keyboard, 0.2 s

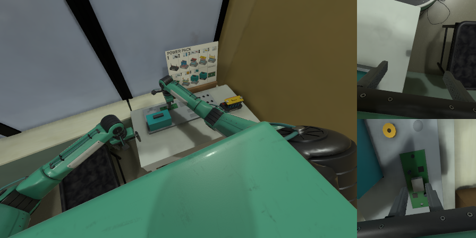R -73 693 589, 0 100 0, -36 0 93, 35. L -282 649 260, 0 100 0, -91 0 -41, 110. Base. Camera 1494, 0 83 55, 100 0 0

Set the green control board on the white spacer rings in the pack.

R> a1 f15 w3
